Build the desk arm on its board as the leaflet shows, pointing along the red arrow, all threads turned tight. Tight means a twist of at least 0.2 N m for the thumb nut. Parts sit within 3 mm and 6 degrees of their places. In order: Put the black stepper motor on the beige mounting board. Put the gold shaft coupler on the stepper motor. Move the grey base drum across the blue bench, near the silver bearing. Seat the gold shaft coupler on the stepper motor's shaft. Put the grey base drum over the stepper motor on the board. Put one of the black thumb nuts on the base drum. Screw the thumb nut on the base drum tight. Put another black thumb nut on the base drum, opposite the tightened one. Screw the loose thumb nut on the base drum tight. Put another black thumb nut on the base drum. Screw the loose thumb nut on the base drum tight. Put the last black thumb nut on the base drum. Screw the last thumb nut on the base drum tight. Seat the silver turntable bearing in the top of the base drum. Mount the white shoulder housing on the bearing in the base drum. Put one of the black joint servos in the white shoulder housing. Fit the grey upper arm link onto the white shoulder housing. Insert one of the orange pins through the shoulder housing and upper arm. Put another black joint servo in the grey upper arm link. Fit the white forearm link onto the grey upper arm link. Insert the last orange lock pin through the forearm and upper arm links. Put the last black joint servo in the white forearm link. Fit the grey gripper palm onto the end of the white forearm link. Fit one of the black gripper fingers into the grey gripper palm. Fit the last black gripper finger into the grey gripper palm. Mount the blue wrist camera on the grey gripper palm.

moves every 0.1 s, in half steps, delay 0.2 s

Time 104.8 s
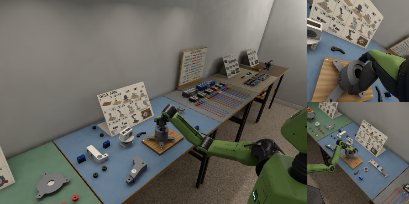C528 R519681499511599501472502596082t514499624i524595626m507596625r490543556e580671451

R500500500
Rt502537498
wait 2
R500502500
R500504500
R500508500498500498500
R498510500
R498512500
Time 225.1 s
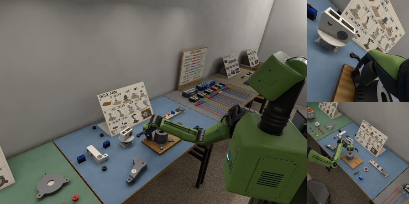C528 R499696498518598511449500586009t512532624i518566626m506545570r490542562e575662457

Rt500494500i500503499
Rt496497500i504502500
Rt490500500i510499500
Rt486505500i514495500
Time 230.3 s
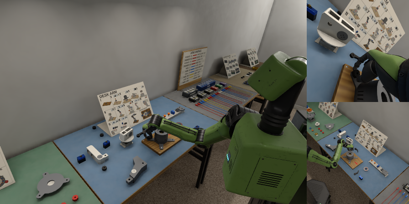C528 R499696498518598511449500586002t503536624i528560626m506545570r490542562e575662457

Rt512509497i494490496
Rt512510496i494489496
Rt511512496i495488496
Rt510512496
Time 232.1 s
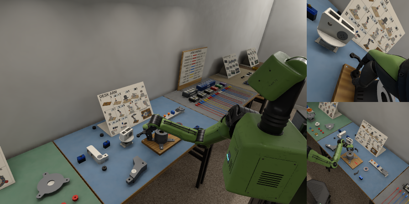C528 R499696498518598511449500586017t515525624i516569626m507543574r490541565e575662457

Rt500505500i500499500
Rt500504500
Rt500502499i500495498
Rt500506498i501490497m500500498r500500499
Rt501510497i502486496m500500497r500500497
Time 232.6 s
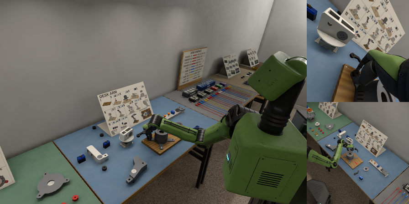C528 R499695498518598511449500586011t515529625i515567626m507544574r490541566e575662457

Rm500500497
Rm500500497r500500497
Rt500510497m500500497r500500497
Rm500500497
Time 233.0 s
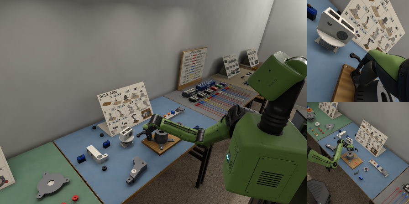C528 R499696499518598511449500586010t516530624i516565625m507544571r490541563e575662457

Rm500500497r500500497
hold
Rm500500497r500501497
hold
Rm500500497r500501498
hold
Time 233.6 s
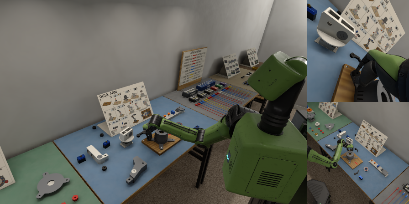C528 R499696499518598511449500586010t516530624i516565625m507544566r490541558e575662457

Rm500501498r500501499
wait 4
Rt501507498i501493498m500500501r500500501
Rt500496500i500504500m500500502r500499502
Rt498495500i501505500m500500503r500499503
Rt493497500i506503500m500500503
Rt488501500i512498500r500500502
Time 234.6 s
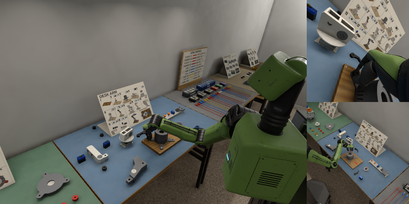C528 R499696499518598511449500586011t516529624i516566625m507545564r490542557e575662457

Rt486506500i514494500m500500502
Rt489508500i510492500r500500502
Rt497509500i502492499m500500502
Rt506512499i496489498
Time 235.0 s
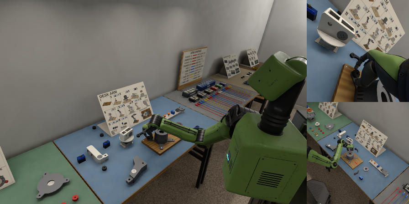C528 R499696498518598511449500586014t507527624i525568625m507545567r490542560e575662457

Rt510513498i493487496
Rt511508499i494490497r500500501
hold
Rt511507499i494491497m500500501
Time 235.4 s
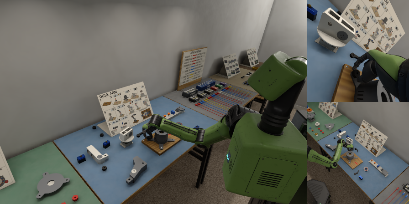C528 R499696498518598511449500586001t502536624i530560625m507545569r490542561e575662457

Rt512508498i494491497
Rt513508497i493491496
Rt513509497i493490496
Rt513511496i493489495
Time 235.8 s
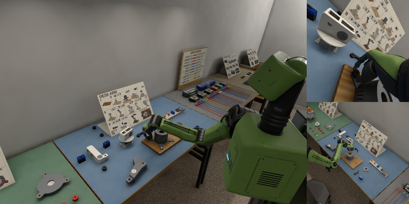C528 R499696498518598511449500586004t504534624i526562626m507545569r490542562e575662457

Rt512512496i495488496
Ri497487496
Rt505499500i497500500
Rt504496500i498503500
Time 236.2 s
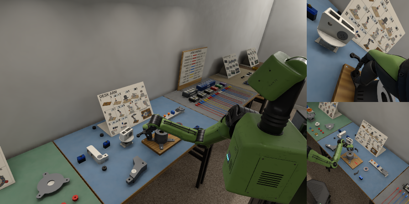C528 R499696498518598511449500586009t512531624i518565626m507545570r490542562e575662457

Rt503495500i499503500
Rt497497499i503502499
Rt490500500i510500500
Rt484505500i515496500
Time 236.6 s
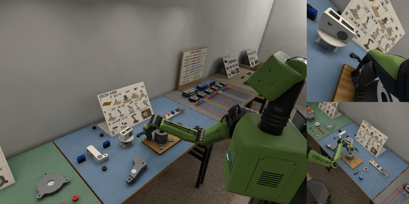C528 R499696498518598511449500586014t517527624i515568626m507545570r490542562e575662457

Rt485507500i514493500
Rt493509500i507492499
Rt502511499i498490498
Rt509513499i493487497
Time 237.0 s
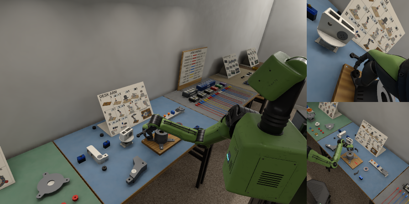C528 R499696498518598511449500586013t505528624i527567626m507545570r490542562e575662457

Rt511508499
Ri494490497
Rt511508498
Rt511508498i493491496
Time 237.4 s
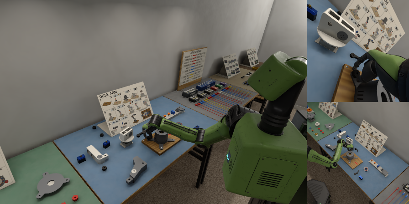C528 R499695498518598511449500586002t503535624i529560626m507545570r490542562e575662457

Rt512509497
Rt513509497i493490496
Rt513510497i493489496
Rt512511496i493488496
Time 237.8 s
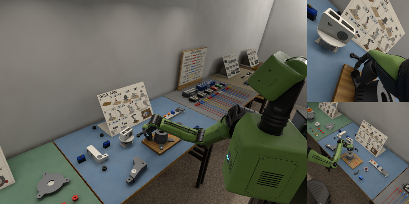C528 R499696498518598511449500586006t505533624i525563626m507545570r490542562e575662457

Rt511513496
Rt506500499i497500499
Rt504498500i499502500
Rt502495500i499504500
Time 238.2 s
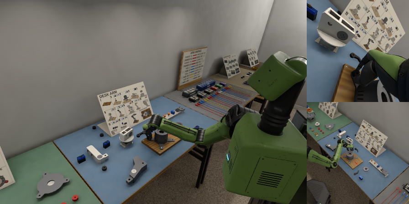C528 R499696498518598511449500586010t514530624i515566626m507545570r490542562e575662457

Rt499496500i501503500
Rt492498500i507501499
Rt486503500i513497499
Rt484507500i515493500
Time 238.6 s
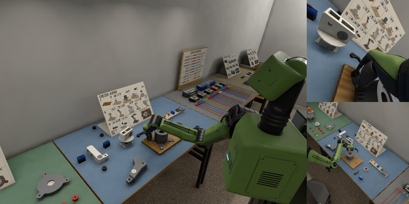C528 R499696498518598511449500586016t516526624i515570626m507545570r490542562e575662457

Rt490509500i510492500
Rt499510499i502491499
Rt507512499i495488497
Rt510512498i493487496
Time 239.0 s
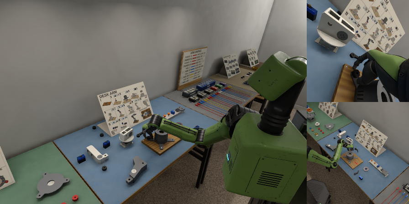C528 R499696498518598511449500586008t500531624i531564626m507545570r490542562e575662457

Rt511508499i494490497
Ri494491497
Rt511508498i493491496
Rt512508497i493491496
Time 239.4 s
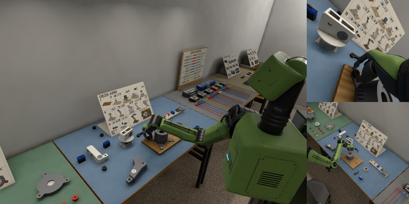C528 R499696498518598511449500586003t503535624i529560625m507545570r490542562e575662457

Rt512509497i493490496
Rt512510496i493489496
Rt512512496i494488496
Rt510512496i495487496
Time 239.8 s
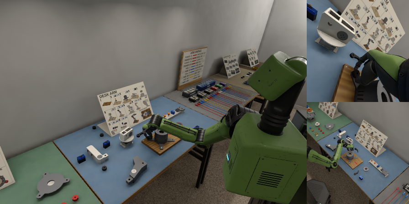C528 R499696498518598511449500586008t508531624i523564626m507545570r490542562e575662457

Rt508513496
Rt503498500i497500499
Rt502495500i499503499
Rt501494500i500503499
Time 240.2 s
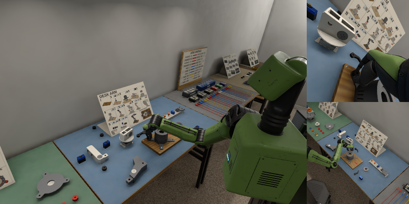C528 R499696498518598511449500586009t515531624i516566626m507545570r490542562e575662457

Rt496496500i505502500
Rt488501500i511499500
Rt484506500i515495500
Rt486508500i513493500
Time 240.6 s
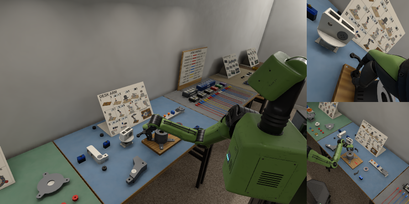C528 R499696498518598511449500586016t515525624i517569625m507545570r490542562e575662457

Rt495509500i505492500
Rt504511499i497489498
Rt510513499i493487497
Rt511508499i494490497
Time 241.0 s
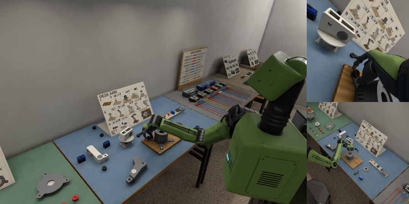C528 R499696498518598511449500586004t500534624i531561625m507545570r490542562e575662457

hold
Rt510506499i494492497
Rt511507498i494492496
Rt512507497i493492496
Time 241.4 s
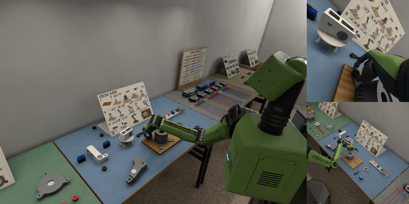C528 R499696499518598511449500586001t504536624i528559625m507545570r490542562e575662457

Rt512509497i493491496
Rt512510496i493489496
Rt511511496i494488496
Rt510512496
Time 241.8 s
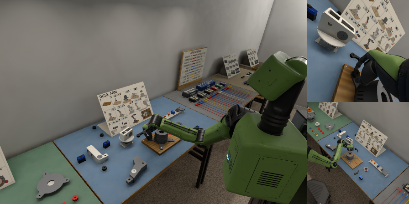C528 R499696498518598511449500586007t508533624i523563626m507545570r490542562e575662457

Rt506498500i497500500
Rt505496500i498503500
Rt504495500i499504499
Rt499496500i502503499
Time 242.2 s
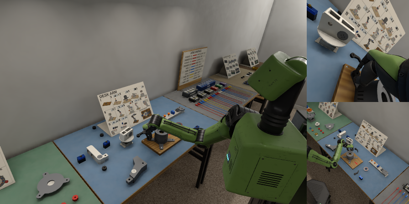C528 R499696498518598511449500586011t515530624i515566626m507545570r490542562e575662457

Rt491499500i509501500
Rt485503500i514497500
Rt484507500i514493500
Rt491508500i508492500
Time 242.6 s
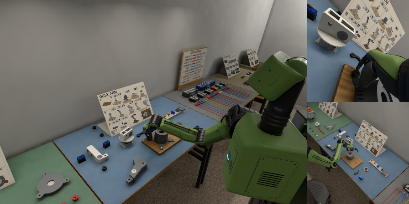C528 R499696498518598511449500586016t512526624i520569625m507545570r490542562e575662457

Rt500511500i500490499
Rt508513499i494488497
Rt510512498i493488496
Rt510507499i494491497
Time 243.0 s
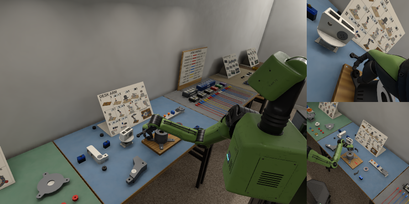C528 R499696498518598511449500586001t501536624i530560625m507545570r490542562e575662457

Rt511506499
Ri494491497
Rt513507498i494491497
Rt513508497i493491496
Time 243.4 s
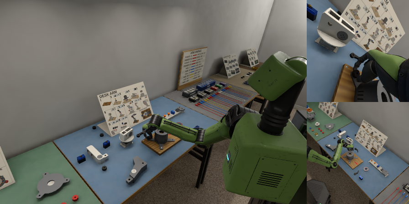C528 R499696498518598511449500586002t503535624i527560625m507545570r490542562e575662457

Rt514509497i493491496
Rt514510497i494490496
Rt514511496i495489496
hold
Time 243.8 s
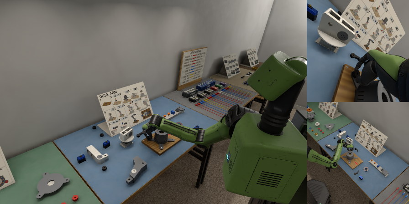C528 R499696498518598511449500586007t506533624i521563625m507545570r490542562e575662457

Rt510497500i497502500
Rt509494501i498505500
Rt505495501i499505500
Rt495498500i505502500
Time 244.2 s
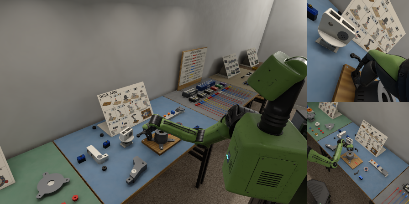C528 R499696498518598511449500586011t513529624i516566625m507545570r490542562e575662457

Rt487502500i512498500
Rt484506500i515494500
Rt488508500i511492500
Rt497509499i503491499
